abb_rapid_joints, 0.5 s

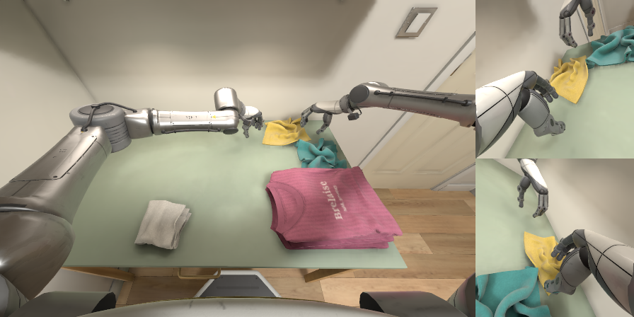R joints 74 73 -82 94 111 -33 -24, 712 -322 869, 8 10 -99, 66 74 13, 53, tips 13 16 134, 25 85 136, 7 86 135, -12 87 132. L joints 75 33 -79 93 50 -44 45, 715 -70 846, 8 -9 -99, -70 70 -12, 53, tips 13 -16 134, 25 -86 135, 6 -86 135, -11 -86 132. Torso joints 632. Base. Head 0 49. Camera 134 -2 1327, 66 0 -76, 0 -100 0
T_ROB_R: MoveAbsJ [73.5,73.2,-81.6,94.4,111.4,-32.6,-23.7], vmax, fine, tool0;
T_ROB_R: g_MoveTo 53.2;
T_ROB_R: Set_thumb [12.9,16.2,134.1];
T_ROB_R: Set_index [24.7,85.5,135.5];
T_ROB_R: Set_middle [6.8,85.6,135.1];
T_ROB_R: Set_ring [-11.6,86.6,131.5];
T_ROB_L: MoveAbsJ [74.8,32.8,-79.5,92.6,50.3,-43.9,44.8], vmax, fine, tool0;
T_ROB_L: g_MoveTo 53.1;
T_ROB_L: Set_thumb [13.0,-16.3,134.0];
T_ROB_L: Set_index [24.8,-85.7,135.2];
T_ROB_L: Set_middle [6.3,-85.6,135.1];
T_ROB_L: Set_ring [-11.3,-86.0,131.7];
Set_torso [631.9];
Set_base [0.0,0.0,0.0];
Set_head [0.0,48.8];

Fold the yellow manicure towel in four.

T_ROB_R: MoveAbsJ [72.0,69.0,-81.0,83.9,113.5,-34.5,-28.2], vmax, fine, tool0;
T_ROB_R: Set_thumb [12.7,15.9,134.1];
T_ROB_R: Set_index [24.7,85.6,135.5];
T_ROB_R: Set_middle [6.0,85.7,135.1];
T_ROB_R: Set_ring [-11.6,86.5,131.5];
T_ROB_L: MoveAbsJ [76.4,24.8,-80.9,84.2,51.0,-43.7,44.0], vmax, fine, tool0;
T_ROB_L: g_MoveTo 53.0;
T_ROB_L: Set_thumb [12.6,-16.2,133.9];
T_ROB_L: Set_index [24.8,-85.0,135.5];
T_ROB_L: Set_middle [6.3,-85.6,135.0];
T_ROB_L: Set_ring [-11.3,-86.2,131.7];
Set_base [0.1,0.1,0.0];
Set_head [-0.2,48.8];
